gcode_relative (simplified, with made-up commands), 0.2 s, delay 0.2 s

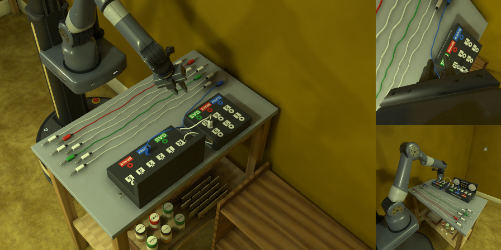R 585 99 947, 15 42 -90, 63 66 41, 27. Base. Camera 1470 -730 2144, -47 46 -75, 68 73 2

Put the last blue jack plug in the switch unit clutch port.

G91 G1 X-3.7 Y41.5 Z-1.9 A5.8 B8.0 C-7.7 S26.8
